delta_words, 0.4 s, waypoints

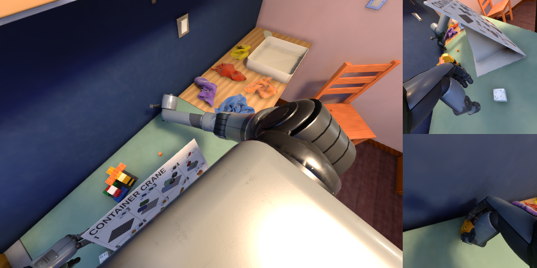R -218 717 598, -19 98 0, -11 -2 99, 29, tips 17 22 124, 25 68 125, 6 67 125, -13 40 66. L -410 643 -91, -1 100 0, -48 0 -88, 50, tips 17 -14 124, 27 -80 125, 6 -80 125, -13 -40 66. Base. Camera 737, 0 86 51, 100 0 0

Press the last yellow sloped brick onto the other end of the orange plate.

R up 15 tipaway 0 close 17t501513497i500496499m500495498r500500496 L right 0 open 1t500500500i500500500m500500500r500500500 B500500500
